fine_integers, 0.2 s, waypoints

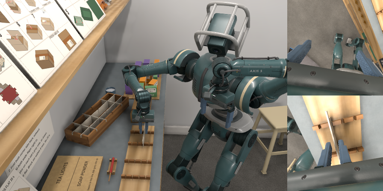R 392 -158 69, 0 0 -100, 74 -67 1, 18. L 340 241 343, 0 0 -100, 0 -100 0, 110. Base. Camera 1071 782 943, -51 -70 -49, -80 60 -3
39234,-15799,6909,28663,12724,46,1782,33990,24068,34262,31415,17,10,11000,0,0,0

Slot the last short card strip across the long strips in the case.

39074,-15679,5309,28598,12745,36,1782,34013,24074,34247,31417,18,8,11000,36,40,6
